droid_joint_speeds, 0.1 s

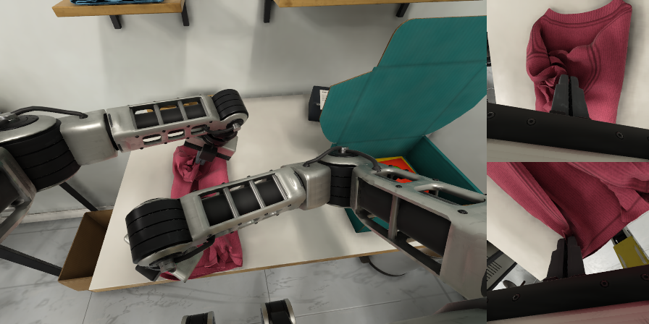R joints 56 0 -90 112 -135 93 143, 255 118 815, 16 22 -96, -56 -78 -28, 3. L joints 74 6 -91 77 -126 101 58, 493 52 824, 24 39 -89, -17 -89 -43, 2. Torso joints 380. Base. Head -8 50. Camera 116 -11 1248, 64 -9 -77, -14 -99 0

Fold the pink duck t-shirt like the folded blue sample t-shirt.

[0.00, -0.10, 0.00, -0.10, 0.00, 0.00, -0.01, 0.84, 0.01, 0.08, 0.00, 0.06, -0.01, -0.03, -0.02, 0.89, 0.000, 0.000, 0.000, 0.00, 0.00, 0.00]
